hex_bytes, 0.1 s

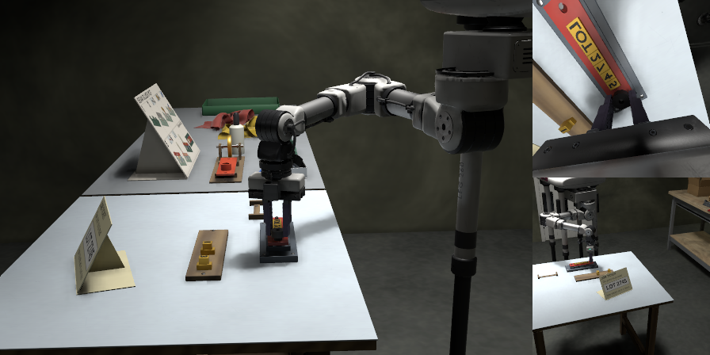R 13 448 1321, 0 100 1, 96 0 -30, 27. Base. Camera 506, -1 24 97, 100 3 0

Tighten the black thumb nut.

7FA7FF8007FF7FE81EFFF800800800
